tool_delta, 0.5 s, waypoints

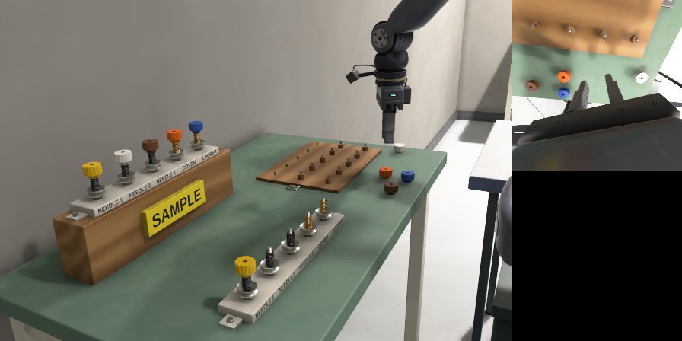R 290 335 1102, 0 100 0, 12 0 99, 33. Base. Camera 410, -2 35 94, 100 5 0

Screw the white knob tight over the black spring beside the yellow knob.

R457598526500500450500 B500500500
